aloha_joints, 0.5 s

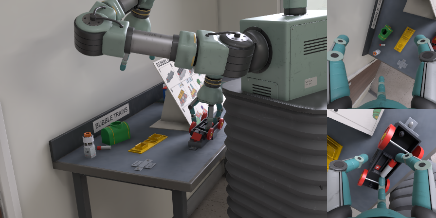R joints 81 5 -97 119 -150 108 49, 372 65 55, 23 8 -97, -83 -50 -24, 69, tips 0 -41 146, 36 22 147, -38 23 147. L joints 111 59 -78 125 -137 128 -84, 458 302 332, 46 9 -89, -16 -97 -18, 142, tips 0 82 147, 71 -41 147, -71 -41 147. Torso joints 338. Base. Camera -795 970 566, 81 -51 -29, -55 -83 -7
[1.937, 1.034, -1.354, 2.179, -2.391, 2.239, -1.471, 1.00, 0.000, 0.082, 0.147, 0.071, -0.041, 0.147, -0.071, -0.041, 0.147, 1.414, 0.094, -1.685, 2.075, -2.620, 1.885, 0.858, 0.49, 0.000, -0.041, 0.146, 0.036, 0.022, 0.147, -0.038, 0.023, 0.147, 0.338, 0.000, 0.000, 0.000]

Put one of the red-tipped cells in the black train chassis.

[1.937, 1.034, -1.354, 2.179, -2.391, 2.239, -1.471, 1.00, 0.000, 0.082, 0.147, 0.071, -0.041, 0.147, -0.071, -0.041, 0.147, 1.438, 0.090, -1.661, 2.071, -2.576, 1.904, 0.839, 0.53, 0.000, -0.045, 0.146, 0.038, 0.023, 0.146, -0.039, 0.024, 0.147, 0.338, 0.000, 0.000, 0.000]
